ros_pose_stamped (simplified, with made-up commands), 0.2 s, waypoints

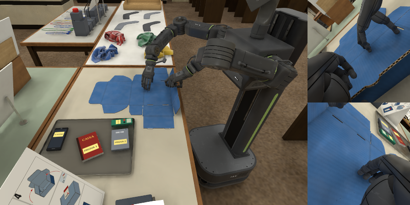R 517 -181 13, 2 2 -100, 44 90 2, 77, tips 13 -6 104, 18 83 105, 3 84 105, -10 84 102, -24 84 88. L 408 -72 54, 13 -2 -99, -97 19 -14, 26, tips 14 -13 90, 13 -66 91, 5 -37 62, -8 -34 56, -18 -33 50. Base. Camera 689 704 642, -16 -74 -65, -98 21 1
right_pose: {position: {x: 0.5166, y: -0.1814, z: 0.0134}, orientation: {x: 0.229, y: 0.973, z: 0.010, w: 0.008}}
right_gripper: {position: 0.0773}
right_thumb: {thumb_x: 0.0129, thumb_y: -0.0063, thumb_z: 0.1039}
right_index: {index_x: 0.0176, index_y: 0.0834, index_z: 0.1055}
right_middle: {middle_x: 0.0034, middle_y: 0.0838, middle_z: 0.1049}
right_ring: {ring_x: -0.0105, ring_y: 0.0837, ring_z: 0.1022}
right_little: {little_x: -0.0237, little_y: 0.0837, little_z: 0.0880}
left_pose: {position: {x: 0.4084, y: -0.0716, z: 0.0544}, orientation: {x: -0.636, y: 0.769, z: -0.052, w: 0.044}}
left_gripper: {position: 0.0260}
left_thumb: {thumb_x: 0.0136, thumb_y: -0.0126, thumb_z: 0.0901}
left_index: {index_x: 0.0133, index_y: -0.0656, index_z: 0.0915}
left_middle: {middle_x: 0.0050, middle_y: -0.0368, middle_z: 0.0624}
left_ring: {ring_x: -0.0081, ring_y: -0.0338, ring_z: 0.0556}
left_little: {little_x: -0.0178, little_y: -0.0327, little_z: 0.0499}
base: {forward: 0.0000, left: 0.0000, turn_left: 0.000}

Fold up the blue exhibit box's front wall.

right_pose: {position: {x: 0.5181, y: -0.1854, z: 0.0189}, orientation: {x: 0.223, y: 0.975, z: 0.013, w: 0.000}}
right_gripper: {position: 0.0633}
right_thumb: {thumb_x: 0.0119, thumb_y: 0.0067, thumb_z: 0.1069}
right_index: {index_x: 0.0176, index_y: 0.0853, index_z: 0.1055}
right_middle: {middle_x: 0.0044, middle_y: 0.0798, middle_z: 0.1069}
right_ring: {ring_x: -0.0104, ring_y: 0.0857, ring_z: 0.1022}
right_little: {little_x: -0.0237, little_y: 0.0847, little_z: 0.0870}
left_pose: {position: {x: 0.4061, y: -0.0698, z: 0.0526}, orientation: {x: -0.634, y: 0.770, z: -0.051, w: 0.043}}
left_gripper: {position: 0.0197}
left_thumb: {thumb_x: 0.0136, thumb_y: -0.0161, thumb_z: 0.0901}
left_index: {index_x: 0.0143, index_y: -0.0612, index_z: 0.0915}
left_middle: {middle_x: 0.0055, middle_y: -0.0364, middle_z: 0.0631}
left_ring: {ring_x: -0.0082, ring_y: -0.0336, ring_z: 0.0551}
left_little: {little_x: -0.0176, little_y: -0.0327, little_z: 0.0497}
base: {forward: 0.0000, left: -0.0001, turn_left: 0.000}
